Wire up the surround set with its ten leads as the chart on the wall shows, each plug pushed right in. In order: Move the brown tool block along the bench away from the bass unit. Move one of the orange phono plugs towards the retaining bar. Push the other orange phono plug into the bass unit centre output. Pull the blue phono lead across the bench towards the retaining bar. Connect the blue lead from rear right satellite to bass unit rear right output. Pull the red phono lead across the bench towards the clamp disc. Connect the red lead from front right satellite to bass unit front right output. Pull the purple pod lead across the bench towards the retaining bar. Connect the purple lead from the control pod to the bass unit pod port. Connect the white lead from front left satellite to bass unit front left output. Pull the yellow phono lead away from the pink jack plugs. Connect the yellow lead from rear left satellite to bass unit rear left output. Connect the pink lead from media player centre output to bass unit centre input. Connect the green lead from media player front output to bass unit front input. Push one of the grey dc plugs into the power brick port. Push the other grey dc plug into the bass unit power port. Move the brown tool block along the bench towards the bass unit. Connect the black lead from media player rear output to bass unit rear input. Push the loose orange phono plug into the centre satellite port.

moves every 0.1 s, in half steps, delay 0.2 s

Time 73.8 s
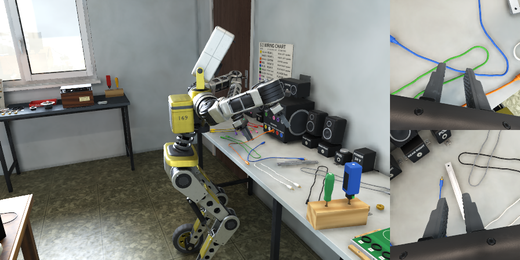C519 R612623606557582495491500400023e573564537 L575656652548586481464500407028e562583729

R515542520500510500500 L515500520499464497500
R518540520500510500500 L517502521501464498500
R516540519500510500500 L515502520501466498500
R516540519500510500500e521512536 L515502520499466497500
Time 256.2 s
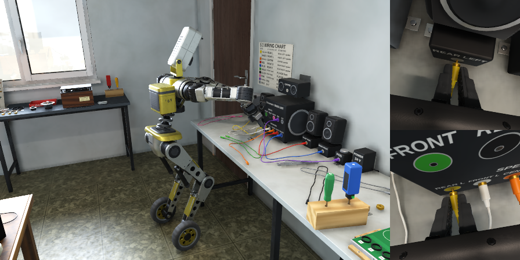C519 R607663721553582519533500406011e564591646 L609669787553583519533500406010e515603799

R521500508 L526500511
R521500508
R520500506
R512500504 L512500504
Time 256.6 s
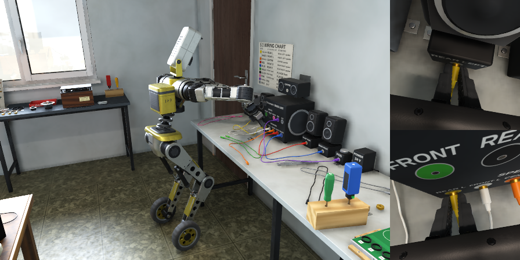C519 R608663722553583518533500406011e565590647 L611669788552584519533500406010e516605796

R504500501503500495515 L503500502502502494515
L502500501
R504500501
hold
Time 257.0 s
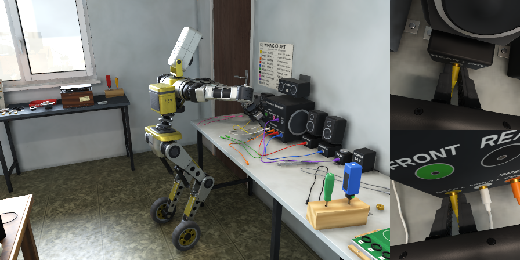C519 R608663722553583519533500406011e565591646 L611669788553583519533500406013e516604798

hold
hold
R496496499 L497496501
R482476495 L485474494
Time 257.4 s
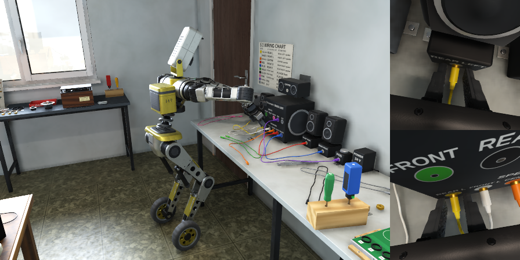C519 R609663722554582519533500406026e565591646 L611669788554582519533500405025e515603798

R469452488 L468452490
R461442485 L460440487
R463446487e480486476 L463446487
R479468492 L479468492
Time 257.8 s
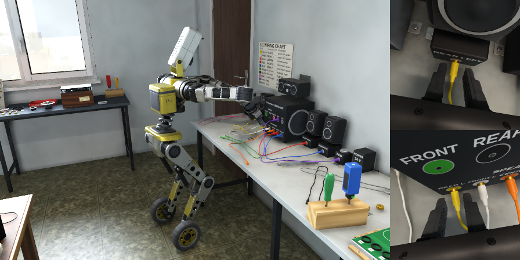C519 R605657720554582519533500406026e562590643 L608664787554582519533500405025e514598804

R494490498 L492490497
hold
hold
hold
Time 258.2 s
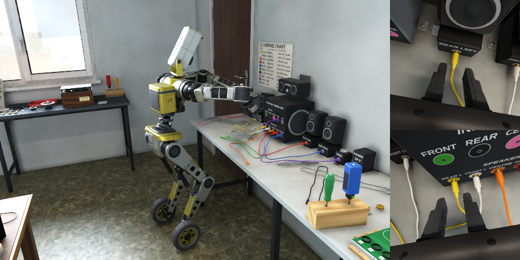C519 R600650719554582519533500406026e559588639 L602656785554582519533500406025e512591809

R500500500
hold
hold
L500502500
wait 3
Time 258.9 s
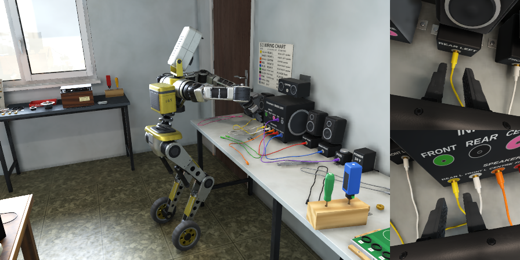C519 R600650719554582519533500406026e560588639 L602656785554582519533500405025e512591809

R478484536500496500500 L483478510500512500500
R455466571500492500500 L464458521500526500500
R445458586498490499500e540466569 L456448528498532499500
R447460583500490500500e534460577 L457450526500532500500
R449462581500490500500 L458450525500532500500
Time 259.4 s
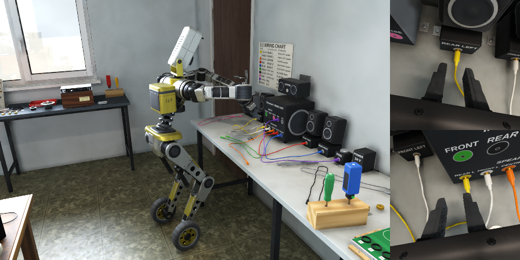C519 R596647726553582521536500407026e563586645 L599652787556582514524500403025e509587816

R447460583500490500497 L458448525500532500497
R447460583499490502500 L457450526500532500500e450474548
R447460583500490500500 L458452525499532502500
R447460583500490500500e504462588 L458452525499532502500
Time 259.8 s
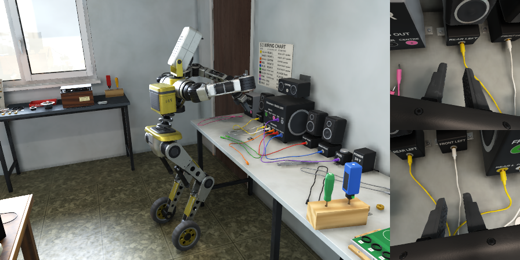C519 R584638745552582524543500410023e570578662 L589641793558582500499500400023e497581830

R449462581502490501500e497464585 L458452525500530500500
R455466571502492501500 L462454523500528500500
R464474555500494500500 L467462519502526501500
R480484532500496500500 L479478512502516501500
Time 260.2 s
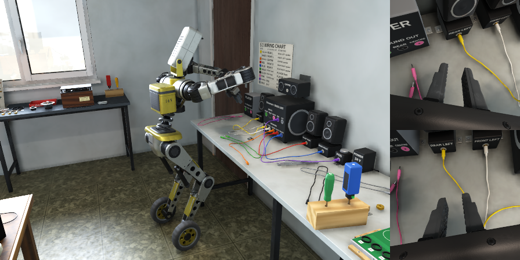C519 R572629763550582528549500413023e571570682 L580630798556582486476500403022e486577839

L492492504500506500500
hold
hold
hold
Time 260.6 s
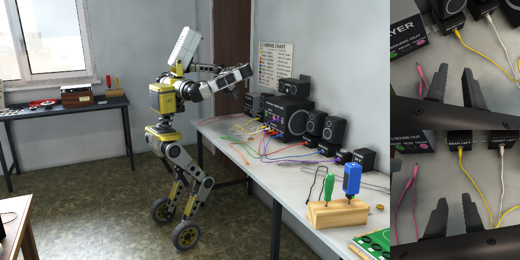C519 R567625771549582529552500414023e570567690 L575625801554582480464500407022e480577843

hold
B500500505
B500500519
B500500537
R498500503 B500500550
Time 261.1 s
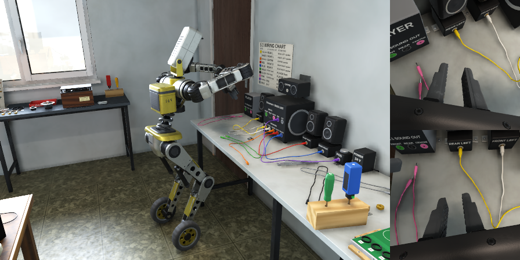C519 R567625771549582530552500415023e571567690 L575625802554582480465500407022e480577843

L498500503 B500500555
L499500502 B500500549
B500500535
R501500498 B500500516
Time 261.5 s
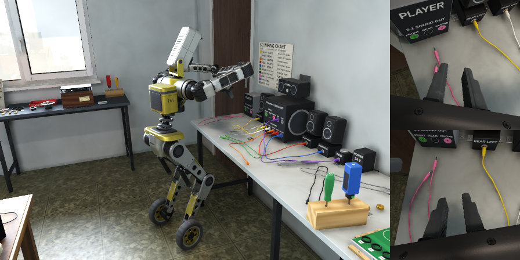C519 R560625785544582536563500423023e574567706 L563625817556582487478500403022e464577844

R502500497 L502500497
hold
hold
hold
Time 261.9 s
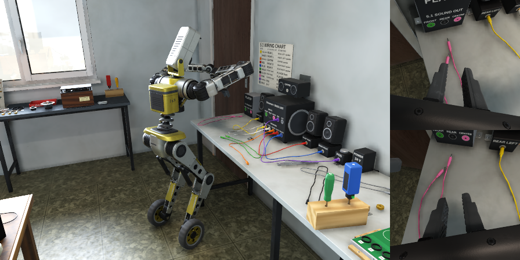C519 R556625791542582539568500427023e576567713 L557625823557582491484500401022e456578844

R515528525500512500500 L488520524
R529554549500522500500 L477538550
R532566559500526500500 L473548564
R532564556500526500500 L473546559
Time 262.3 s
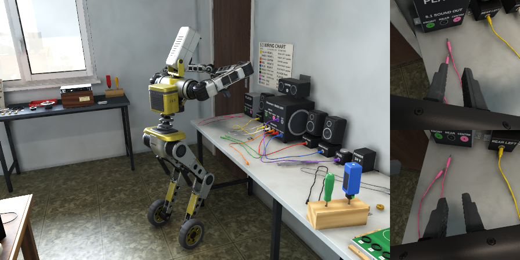C519 R558627793543582538566500425023e575568715 L557626824557582491484500401022e455578845

R533564554500526500500 L474544555
R533564557501526498500 L472544558
R533564557501528498500 L473544557
R533562554500526500500 L476540552500498500500
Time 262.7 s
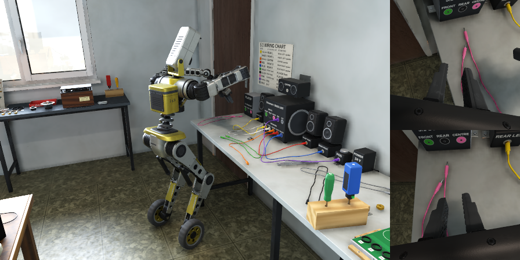C519 R565642805549582528550500413023e572577730 L551636838557582491484500401022e448585848

R529554547502522501500 L480536547
R521542536503516499500 L483530539
R512522521501510498500 L490516522
hold
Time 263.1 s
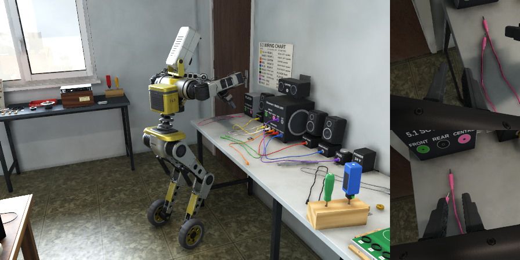C519 R572655817554582518532500405023e565588742 L546645849557582491485500401022e443591849

R500500500
hold
hold
hold
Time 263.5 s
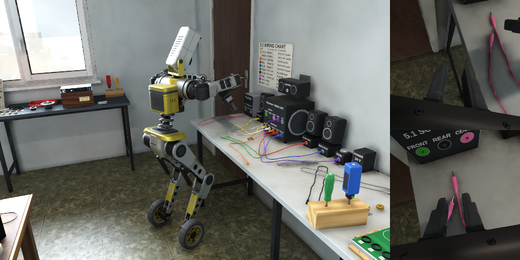C519 R573658820555582516528500404023e563591745 L544647852557582491485500401022e442593849

R520518506
R540536513
R545544512500502500500
R539542510
R526542508500502500500
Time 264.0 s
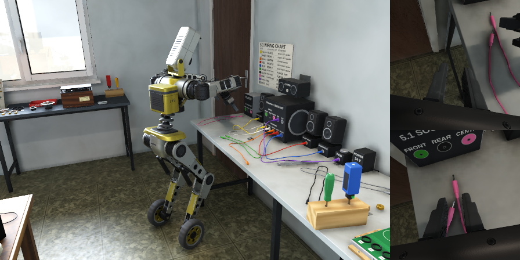C519 R577662821555582516528500404023e563594746 L544647852557582491485500401022e442592849

R515538506
R508530503
R503520499
R500512500
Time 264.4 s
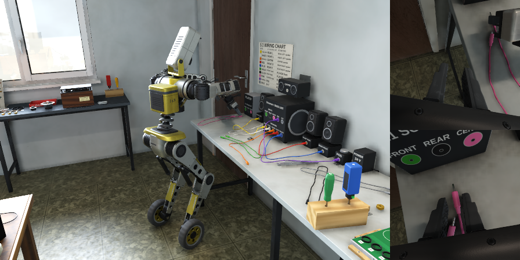C519 R584671823555582515526500403023e560600748 L544647852557582491485500401022e442592849

R499504502
hold
R500502500500500500478
hold
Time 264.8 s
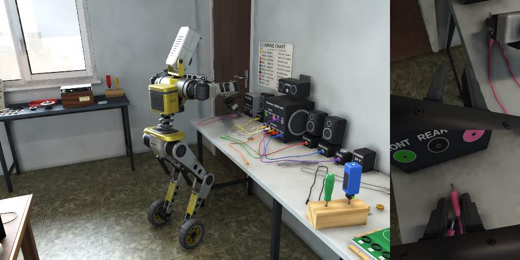C519 R584674823555582515526500403023e560602748 L544647852557582491485500401022e442592849

hold
hold
R498498499
R492470494500498500500e510468492
R482434490500494500500
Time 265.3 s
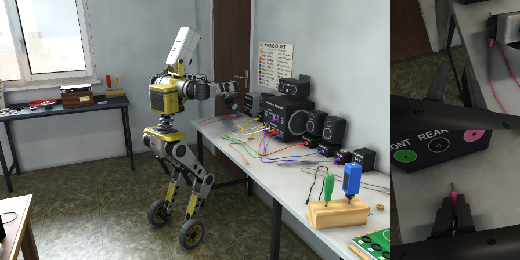C519 R584674823556582515526500403009e560602748 L544647852557582491485500401022e442592849

R472418478499488502500
R463418465499480502500 L505502493
R458420456500474500500 L522514462
R453420453500470500500 L540528428e542492492
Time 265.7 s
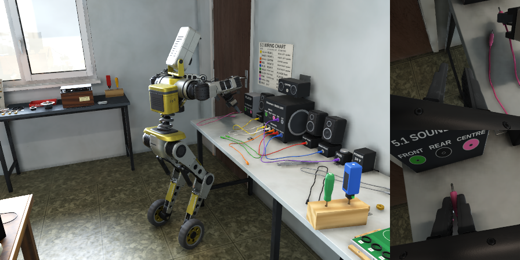C519 R580662820554582518531500405009e564593744 L544647852557582491485500401022e442593849

R452420450499468502500 L549534412
R452422450499468502500 L550532413
R458432456500472500500 L544530423
R466446464500478500500 L533524438
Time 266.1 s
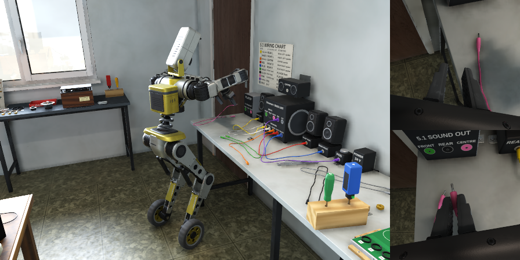C519 R570645810549582530551500414009e572579731 L552652839557582491485500401022e450592848

R480468479498488499500 L518514466
L505504489
hold
hold
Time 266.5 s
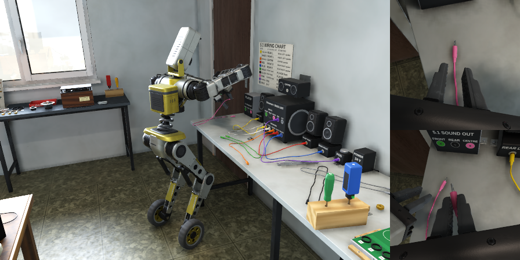C519 R563633802544582537564500423009e574572721 L559657826557582491485500401022e460593845

hold
hold
L501498503
hold
hold
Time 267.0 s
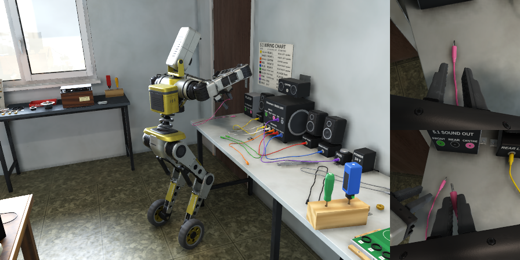C519 R563633803544582537564500423009e574572722 L559657826557582491485500401022e460593845

hold
L521518498500490500500
L542538495500480500500
L546548493500478500500
L539546496500480500500
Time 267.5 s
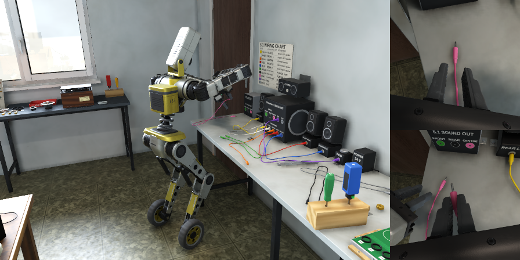C519 R563633803544582537564500423009e574572722 L561658826557582493488500401022e462593844

L528542498500486500500
L518540498
L508530498500498500500
L503520499
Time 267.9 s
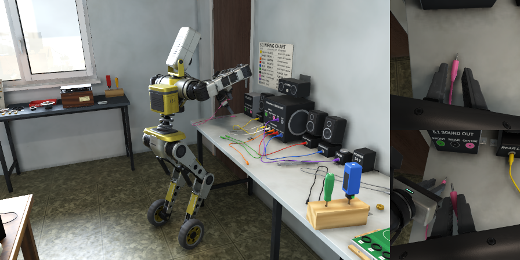C519 R563633803544582537564500423009e574572722 L569668825557582501502500400022e472599839

L500512500
hold
L499502502
L499502502500500500477
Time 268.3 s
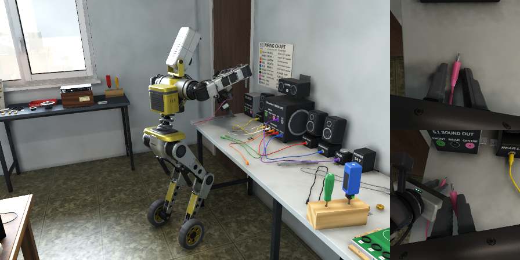C519 R563633803544582537564500423009e574572722 L571674825557582501503500400022e473602837

hold
L500500500
hold
R500496500 L498496499
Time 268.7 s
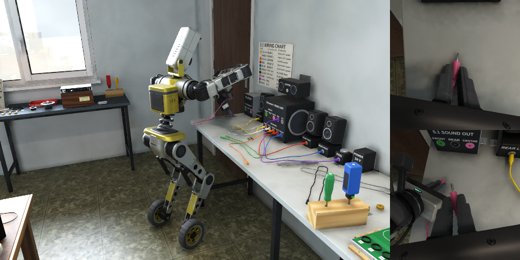C519 R563633803544582537564500423009e574572722 L570674825557582501503500400009e473602838

R500476493499498502500 L491468499
R500454483e500470476 L486434500500498500500e483454515
R500444478 L481414499500494500500
R500444478 L476408500500488500500
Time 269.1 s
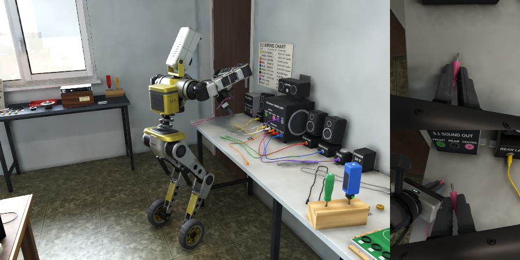C519 R563630801543582537565500424009e574571720 L569669825557582501503500400009e472600838

R499446480500498500500 L471404499500486500500
R501442481 L470402501500484500500
R502444480 L468402500500482500500
R500446478 L470402501500482500500e474436499
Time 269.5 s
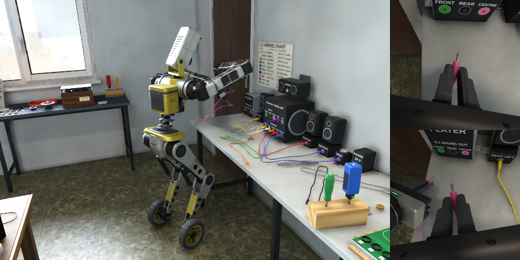C519 R563617797543582538566500425009e574565714 L564648825557582507512500401009e466588842

R500446478 L470402501499484502500e473438496
R502446477500498500500 L470402498501484503500
R501448474 L470402498500484500500
R502450470 L468400500500482500500
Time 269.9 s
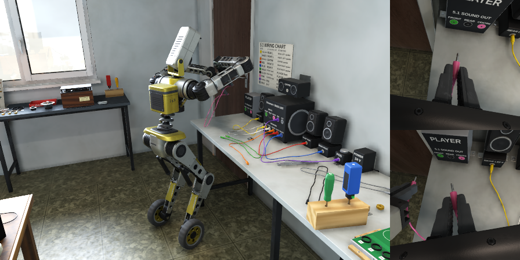C519 R563605792543582538566500425009e574561708 L557627825556582514525500403009e460575842

R501452467 L466402500500482500500
R502456462 L463406501500482500500
R502464455500498500500 L451412500499482502500
R503474451e498494450 L438420501499480502500e458456488
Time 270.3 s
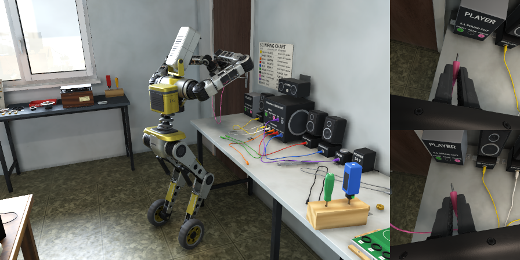C519 R563594785543582538566500425009e573557702 L549605825553582522538500407009e454565840

R502480448 L422438500502478501500
R502486445 L410456501502480501500
R501494442498498499500 L403476503500482500500
R501498442 L398492503500482500500
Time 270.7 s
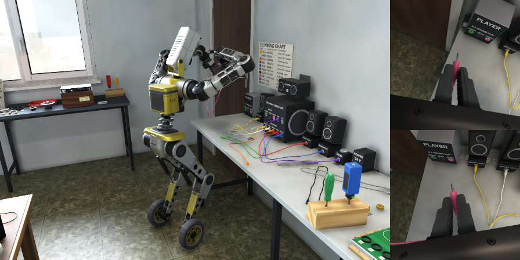C519 R564588774542582539567501426009e573556691 L534589825549582530551500414009e444556838

R502500448 L397500501499482502500
R503500453 L400502501499482502500
R502500458 L412502500499484502500
R502500462 L430502500499488502500e445512496
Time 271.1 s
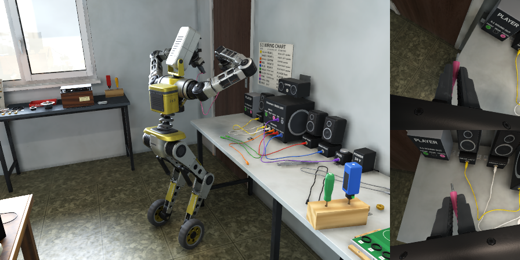C519 R564588762542582539568500427009e573560680 L512587825545582536563500422009e427557839

R500500478 L458502500
R500500493
R500502500500498500500
hold
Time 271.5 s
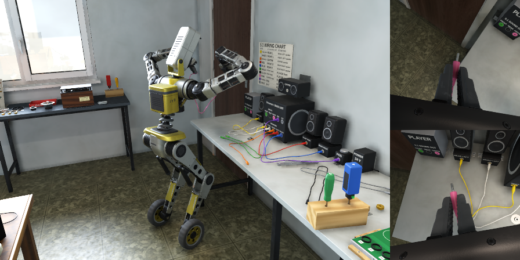C519 R564588756542582539568500427009e573563673 L499587825542582539568500427009e415559839

hold
hold
B499500501
B495500504
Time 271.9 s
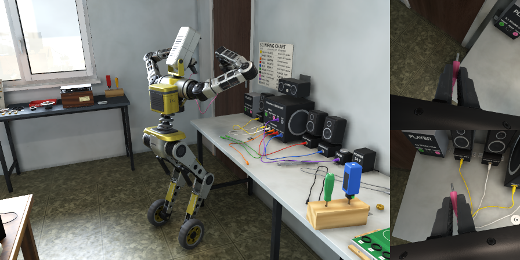C519 R564588756542582539569500427009e573563673 L499587825542582539568500427009e416559839

R500498500 B489500510
B482500515
B476499521
B470499526
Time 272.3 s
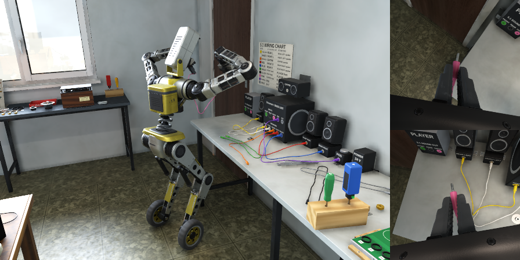C519 R561588756541582540570500429009e572563673 L495587824541582539569500428009e412559837

B465499531
R497500501 B459499535
L497500501 B454498540
B450498544
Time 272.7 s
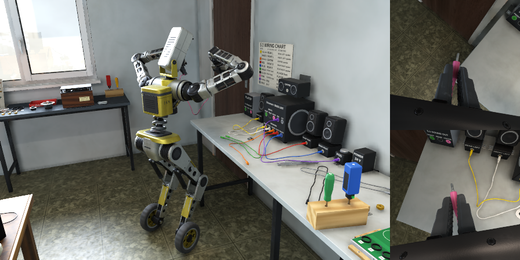C519 R549588754538582543576500435009e567563672 L477587817538582543575500434009e395560823

L498498499 B446498548
L498498499500498500500 B442497551
B438497554
B435497557
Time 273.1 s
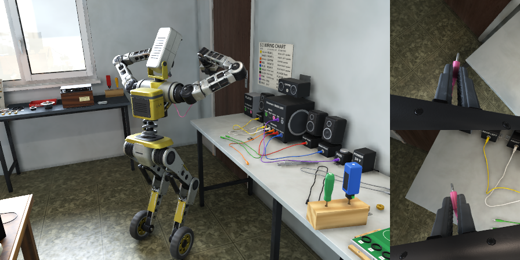C519 R528588749531582548584500446009e558563671 L448587801531582547584500445009e368560798

B432496559
B430496561
L501500498 B429496562
R500500500 B428496563
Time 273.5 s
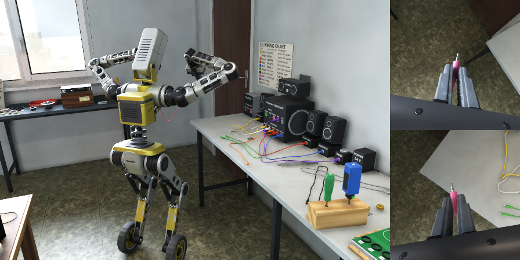C519 R504588739522582553592500461009e547563667 L416587776522582552592500462009e338560759

B428496564
B428495564
B428495563
B429496561
